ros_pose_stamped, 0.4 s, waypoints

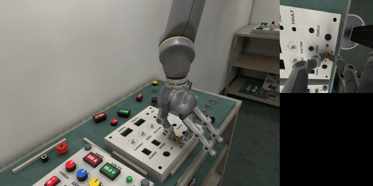R 416 92 87, -5 0 -100, -100 -7 5, 10, tips 0 -17 176, 30 125 157, 0 16 179, -30 124 157. Base. Camera 179 510 501, 60 -65 -48, -75 -66 -5
pose: {position: {x: 0.4157, y: 0.0916, z: 0.0874}, orientation: {x: 0.733, y: -0.680, z: -0.019, w: 0.019}}
gripper: {position: 0.0095}
thumb: {thumb_x: 0.0000, thumb_y: -0.0173, thumb_z: 0.1763}
index: {index_x: 0.0303, index_y: 0.1249, index_z: 0.1567}
middle: {middle_x: 0.0000, middle_y: 0.0155, middle_z: 0.1787}
ring: {ring_x: -0.0303, ring_y: 0.1243, ring_z: 0.1571}
base: {forward: 0.0000, left: 0.0000, turn_left: 0.000}

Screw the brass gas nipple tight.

pose: {position: {x: 0.4156, y: 0.0909, z: 0.0872}, orientation: {x: 0.627, y: -0.779, z: -0.022, w: 0.017}}
gripper: {position: 0.0000}
thumb: {thumb_x: 0.0000, thumb_y: -0.0099, thumb_z: 0.1738}
index: {index_x: 0.0303, index_y: 0.1184, index_z: 0.1620}
middle: {middle_x: 0.0000, middle_y: 0.0047, middle_z: 0.1749}
ring: {ring_x: -0.0303, ring_y: 0.1202, ring_z: 0.1612}
